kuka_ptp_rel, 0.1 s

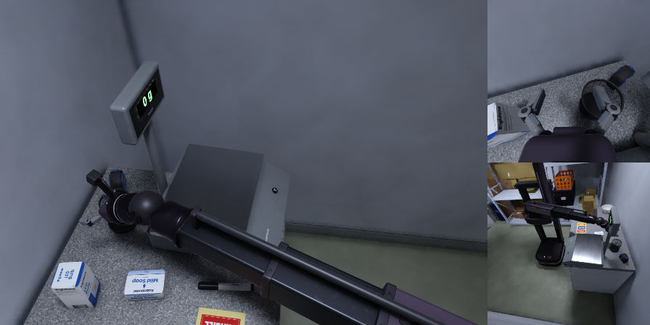R joints -69 164 164 11 -28 167, 387 922 147, 23 86 -46, 96 -26 0, 70. Torso joints 607. Camera -65 496 830, 68 9 -72, 13 -99 -1

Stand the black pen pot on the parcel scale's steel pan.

PTP_REL {A1 0.00, A2 -0.3, A3 -0.3, A4 0.25, A5 0.46, A6 -0.23}
SET_torso({t1 -7.2})
